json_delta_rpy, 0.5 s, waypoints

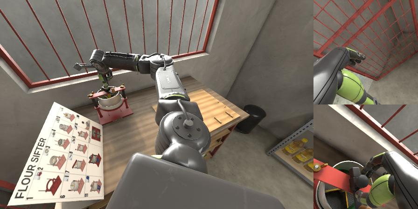R 539 -570 249, -1 1 -100, 66 -75 -1, 35, tips 15 22 124, 23 72 125, 7 72 125, -10 40 64, -22 39 59. L 374 343 416, 1 0 -100, -98 -17 -1, 96, tips 15 12 123, 21 -106 124, 4 -106 125, -13 -107 122, -28 -104 102. Base. Head -72 42. Camera 47 -80 643, 23 -71 -67, -95 -31 0

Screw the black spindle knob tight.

{"right": {"position": {"x": 2.5, "y": 0.1, "z": 0.4}, "rotation": {"roll": 0.2, "pitch": -0.3, "yaw": 50.3}, "grip": 0.36, "thumb": {"thumb_x": 0.0, "thumb_y": 1.0, "thumb_z": 0.0}, "index": {"index_x": 0.0, "index_y": 0.1, "index_z": 0.0}, "middle": {"middle_x": 0.0, "middle_y": -1.0, "middle_z": 0.0}, "ring": {"ring_x": 0.0, "ring_y": 0.0, "ring_z": 0.8}, "little": {"little_x": 0.1, "little_y": -0.1, "little_z": 0.4}}, "left": {"position": {"x": 0.4, "y": 0.2, "z": 0.0}, "rotation": {"roll": 0.2, "pitch": 0.5, "yaw": -0.6}}, "base": {"forward": 0.1, "left": 0.0, "turn_left": 0.0}, "head": {"pan": 0.2, "tilt": 0.0}}
